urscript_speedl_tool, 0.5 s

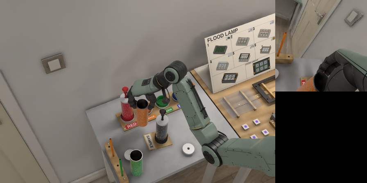R -9 1131 806, -1 100 1, -97 -1 26, 45, tips 19 22 149, 31 86 150, 8 86 149, -13 49 71. Camera 1339, -2 79 61, 100 2 0

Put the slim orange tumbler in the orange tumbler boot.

speedl(in_tool([-0.190, 0.019, 0.019, 0.00, 0.00, 0.00]), a=5)
rq_move(189)
set_thumb([0.000, 0.000, 0.000])
set_index([0.000, 0.000, 0.000])
set_middle([0.000, 0.000, 0.000])
set_ring([-0.002, 0.005, -0.004])
